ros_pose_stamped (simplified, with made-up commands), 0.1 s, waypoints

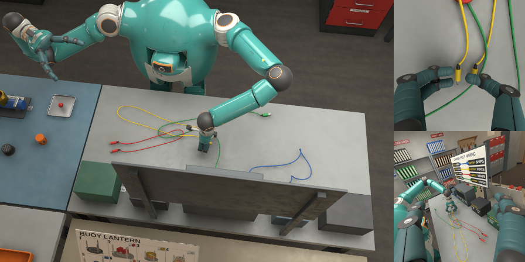R 336 -296 442, 46 88 -14, 85 -48 -22, 126, tips 0 -75 146, 12 74 147, -12 74 147. L 388 196 22, -13 1 -99, -97 19 13, 19, tips 0 19 129, 12 -17 130, -12 -17 131. Base. Camera 1055 241 1469, -44 -6 -90, -12 99 -1
right_pose: {position: {x: 0.3358, y: -0.2957, z: 0.4418}, orientation: {x: -0.687, y: -0.315, z: -0.518, w: 0.399}}
right_gripper: {position: 0.1261}
right_thumb: {thumb_x: 0.0000, thumb_y: -0.0749, thumb_z: 0.1456}
right_index: {index_x: 0.0115, index_y: 0.0736, index_z: 0.1467}
right_middle: {middle_x: -0.0115, middle_y: 0.0736, middle_z: 0.1467}
left_pose: {position: {x: 0.3882, y: 0.1961, z: 0.0222}, orientation: {x: 0.633, y: -0.772, z: -0.047, w: 0.046}}
left_gripper: {position: 0.0192}
left_thumb: {thumb_x: 0.0000, thumb_y: 0.0188, thumb_z: 0.1291}
left_index: {index_x: 0.0115, index_y: -0.0175, index_z: 0.1305}
left_middle: {middle_x: -0.0115, middle_y: -0.0174, middle_z: 0.1305}
base: {forward: 0.0000, left: 0.0000, turn_left: 0.000}

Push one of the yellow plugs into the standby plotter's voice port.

right_pose: {position: {x: 0.3359, y: -0.2954, z: 0.4414}, orientation: {x: -0.687, y: -0.317, z: -0.516, w: 0.400}}
left_pose: {position: {x: 0.3877, y: 0.1989, z: 0.0127}, orientation: {x: 0.633, y: -0.772, z: -0.047, w: 0.046}}
left_gripper: {position: 0.0184}
left_thumb: {thumb_x: 0.0000, thumb_y: 0.0195, thumb_z: 0.1291}
left_index: {index_x: 0.0115, index_y: -0.0171, index_z: 0.1304}
left_middle: {middle_x: -0.0115, middle_y: -0.0170, middle_z: 0.1305}
base: {forward: 0.0001, left: 0.0000, turn_left: 0.000}
